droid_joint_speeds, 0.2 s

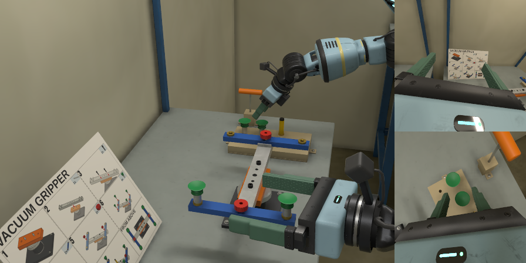R joints 129 63 -117 78 -100 49 -144, 640 -528 114, 52 -13 -84, -25 -97 0, 54. L joints 19 80 41 139 55 -52 -140, 472 370 436, 98 -15 -8, -16 -98 -9, 110. Torso joints 417. Base. Camera 373 870 825, 29 -83 -48, -95 -31 -5

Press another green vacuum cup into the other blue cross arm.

[-0.18, 0.01, -0.04, 0.05, -0.17, -0.21, 0.12, 0.51, 0.00, 0.01, 0.00, 0.00, 0.00, 0.00, 0.01, 0.00, 0.000, 0.000, 0.000, 0.00]
